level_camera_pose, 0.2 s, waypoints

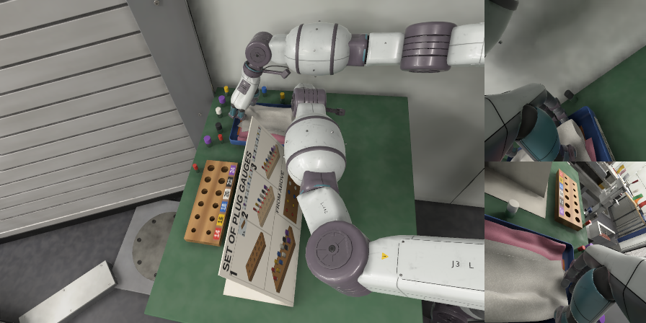R -105 896 787, -3 94 34, -69 23 -69, 36, tips 22 29 154, 30 86 154, 6 86 154. L 82 898 745, -15 98 12, -7 11 -99, 37, tips 21 -29 153, 30 -86 154, 6 -86 154. Base. Camera 945, -12 84 53, 99 14 0
R474724447497594534431523431036t500500500i500500500m500500500 L521724436485598512493511401037t500500500i500500500m500500500 B500500500

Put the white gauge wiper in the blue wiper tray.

R474722447496594533432522430037t500500499 L521722436485598512493511401037 B499500500
